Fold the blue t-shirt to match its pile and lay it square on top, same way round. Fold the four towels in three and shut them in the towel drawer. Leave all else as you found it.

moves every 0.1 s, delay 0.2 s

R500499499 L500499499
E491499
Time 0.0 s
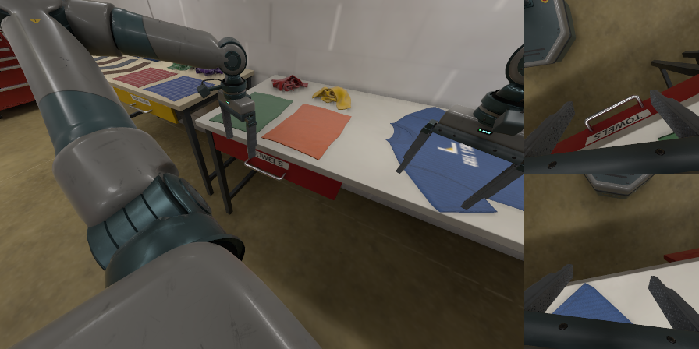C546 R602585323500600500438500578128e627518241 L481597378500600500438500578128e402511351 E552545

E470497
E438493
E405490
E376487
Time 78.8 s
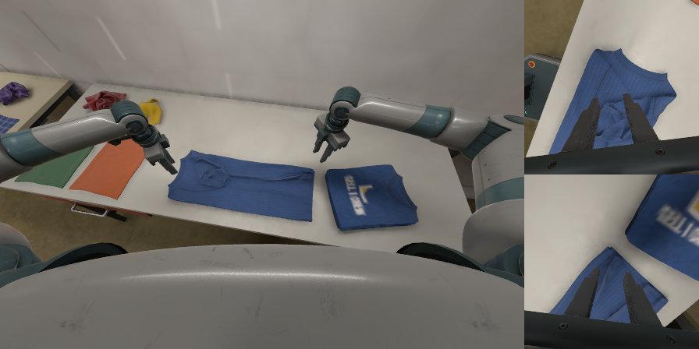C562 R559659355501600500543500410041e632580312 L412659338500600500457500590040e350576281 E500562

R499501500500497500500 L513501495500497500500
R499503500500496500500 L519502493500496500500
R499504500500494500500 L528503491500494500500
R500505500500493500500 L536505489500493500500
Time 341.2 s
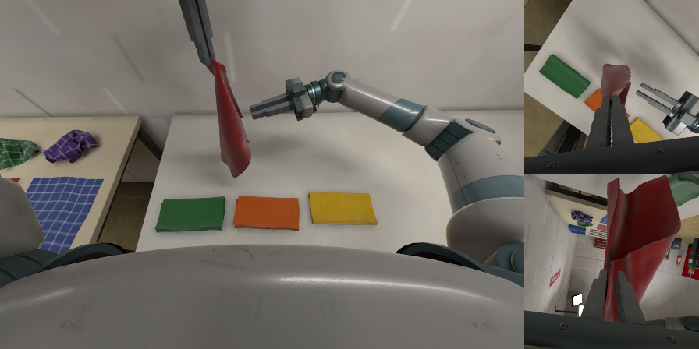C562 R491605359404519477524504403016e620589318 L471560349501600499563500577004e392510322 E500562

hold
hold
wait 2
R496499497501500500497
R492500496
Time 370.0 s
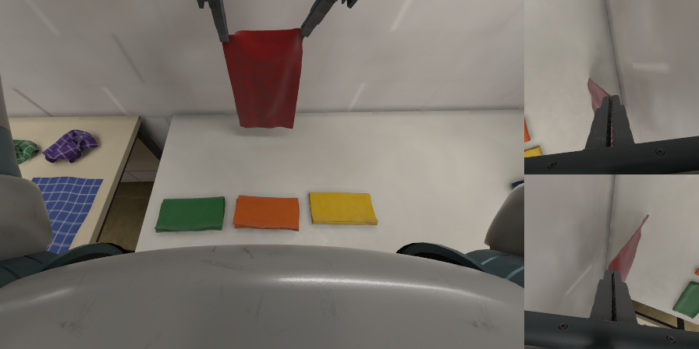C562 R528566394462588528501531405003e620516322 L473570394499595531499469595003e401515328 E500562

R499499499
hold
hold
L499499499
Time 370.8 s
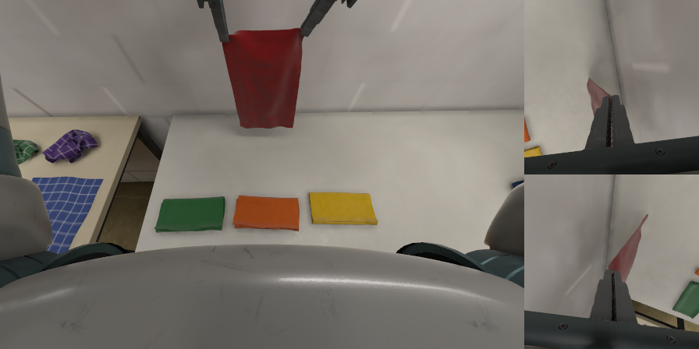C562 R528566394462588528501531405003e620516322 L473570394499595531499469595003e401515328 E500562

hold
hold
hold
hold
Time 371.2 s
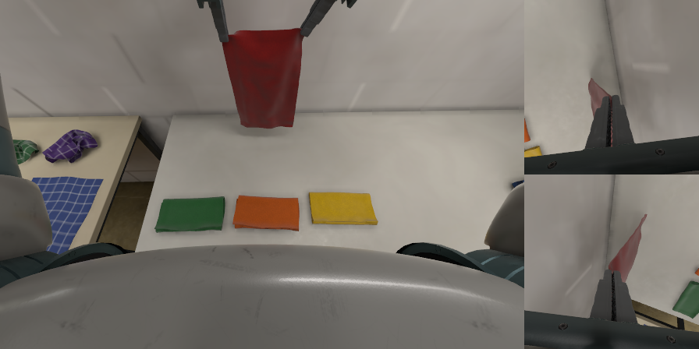C562 R528566394462588528501531405003e620516322 L473570394499595531499469595003e401515328 E500562

hold
hold
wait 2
B499497500
B498492500
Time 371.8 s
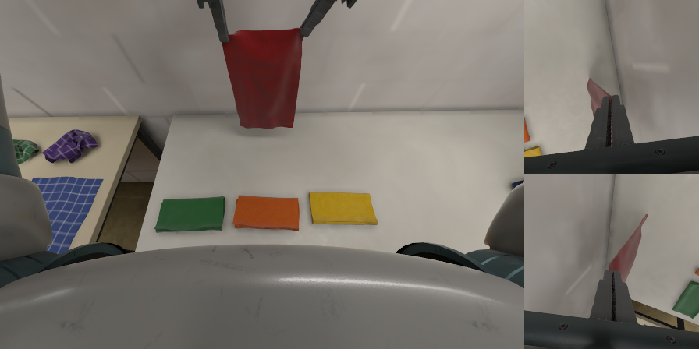C562 R528566394462588528501531405003e620516322 L473570394499595531499469595003e401515328 E500562

B496485500
B494478500
B492471500
B490465500
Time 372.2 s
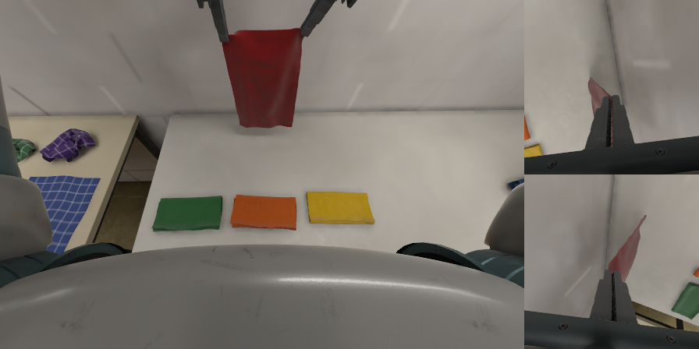C562 R528566394463588528501531405003e620516322 L473570394500595531499469595003e401515328 E500562

B489459500
B488454500
B486449500
B485445500
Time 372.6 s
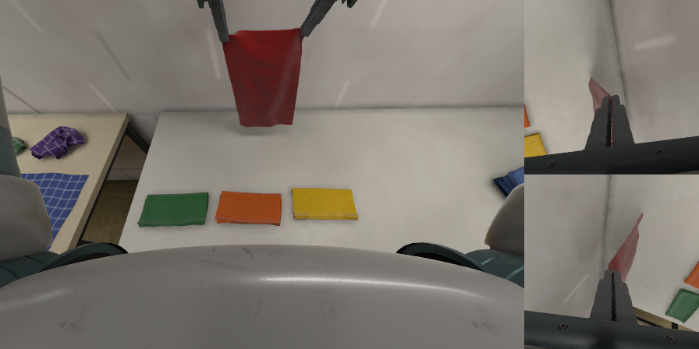C562 R528566394463588529501531405003e618516322 L473570394500595531499469595003e399515329 E500562

B484441500
B483437500
B481434500
B481432500
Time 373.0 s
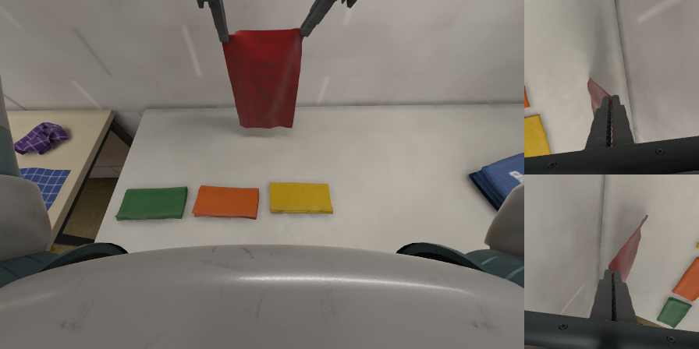C562 R528566394463588528501531405003e617516323 L473570394500595531499469595003e398515329 E500562

B481431500
B481430500
B480429500
B480429500
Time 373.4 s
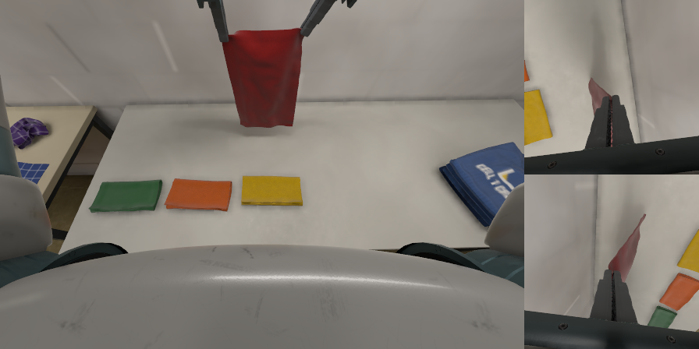C562 R528566394462588529501531405003e616516323 L473570394499595531499469595003e397515329 E500562

B481430500
B482432500
B482434500
B482437500
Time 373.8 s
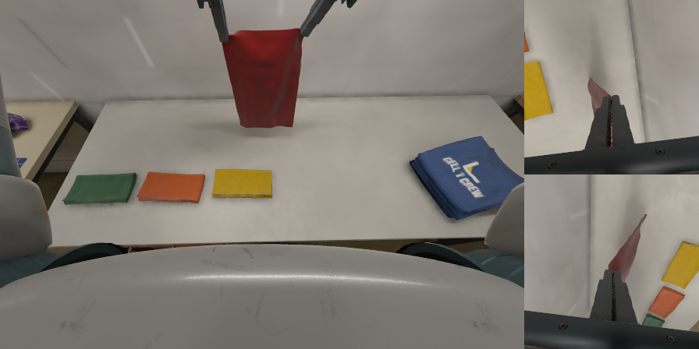C562 R528566394462588528501531405003e616516323 L473570394499595531499469595003e397515329 E500562

B483440500
B485444500
B486448500
B487454500
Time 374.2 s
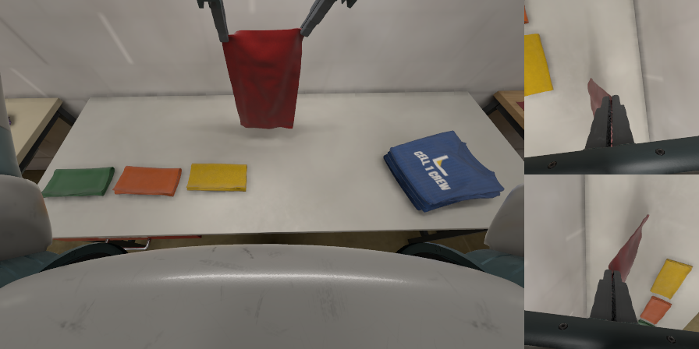C562 R528566394462588528501531405003e616516323 L473570394499595531499469595003e397515329 E500562

B489459500
B491465500
B492471500
B493477500
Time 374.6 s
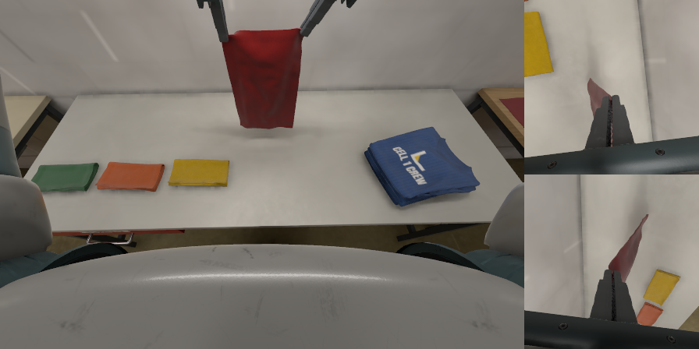C562 R528566394462588528501531405003e617516323 L472570394499595531499469595003e398515329 E500562

B495483500
B497490500
hold
hold
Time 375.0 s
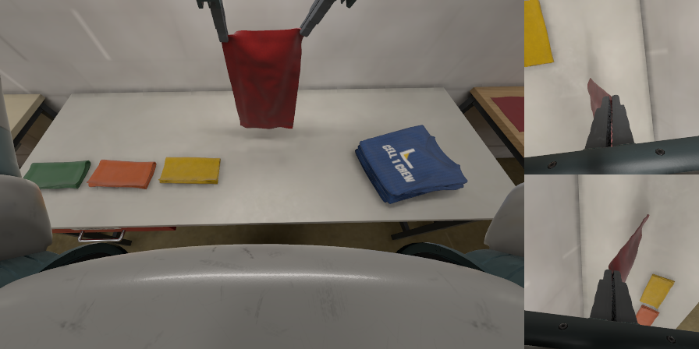C562 R528566394462588528501531405003e618516322 L472570394499595531499469595003e399515328 E500562

hold
hold
hold
hold
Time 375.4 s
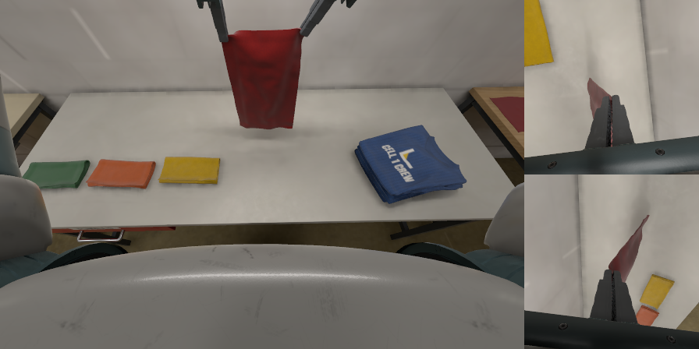C562 R528566394463588528501531405003e620516322 L473570394500595531499469595003e401515328 E500562

hold
hold
hold
hold
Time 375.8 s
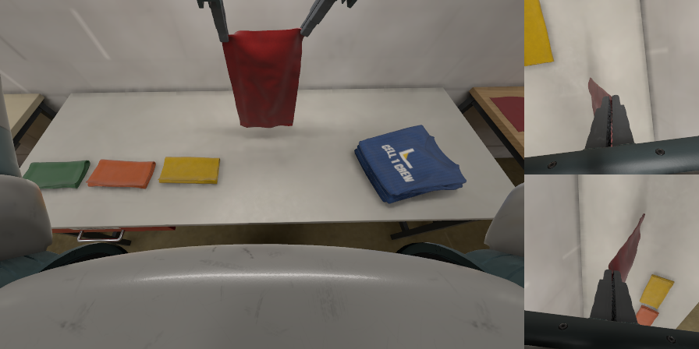C562 R528566394462588529501531405003e619516322 L473570394499595531499469595003e401515328 E500562

hold
hold
hold
hold
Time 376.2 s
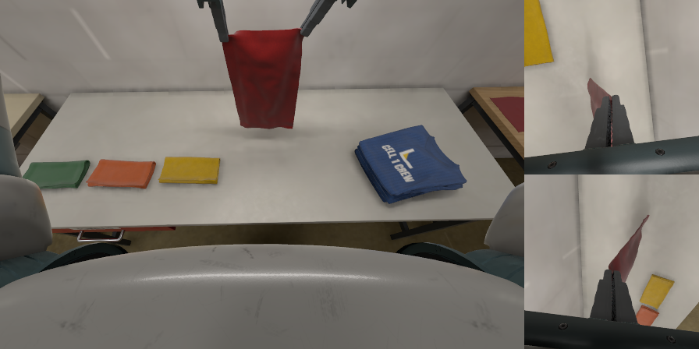C562 R528566394462588528501531405003e620516322 L473570394500595531499469595003e401515328 E500562

hold
hold
hold
hold
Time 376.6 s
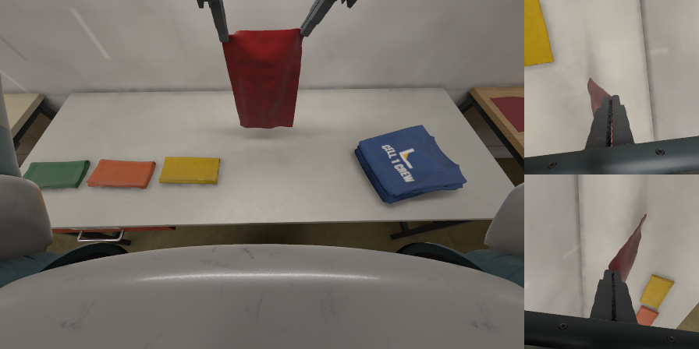C562 R528566394462588528501531405003e620516322 L473570394499595531499469595003e401515328 E500562

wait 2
R500500499 L500500499
R500502500 L500502500
R500505502 L500505502
R499507503 L499507503
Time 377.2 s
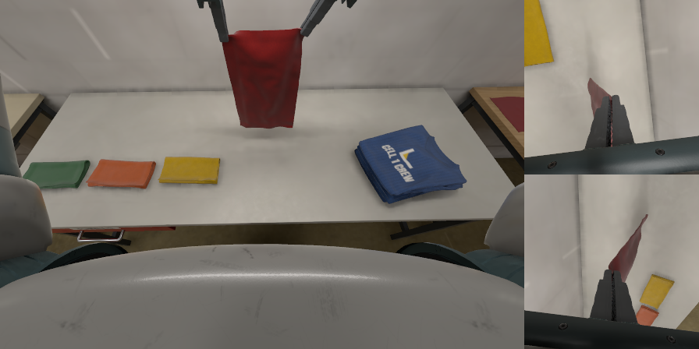C562 R528566394462588528501531405003e620516322 L473570394499595531499469595003e401515328 E500562

R499509504 L499510504
R499511504 L499512504
R500513504 L500515504
R500516503 L500517504
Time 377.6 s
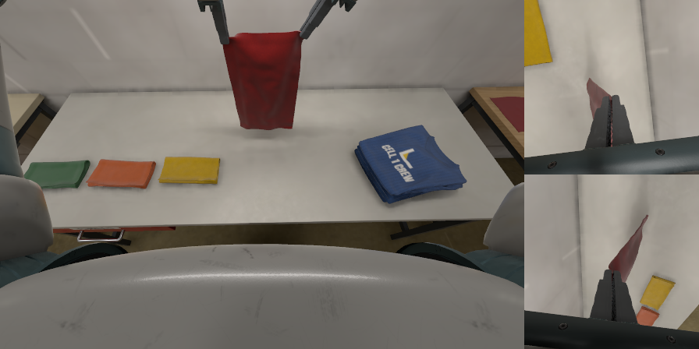C562 R528568396462588528501531405003e619517323 L473572395499595531499469595003e401516329 E500562

R500518503500501500500 L500520504
R500521503 L500523504
R499524501 L500525501
R499526495e500510503 L500526496500501499500
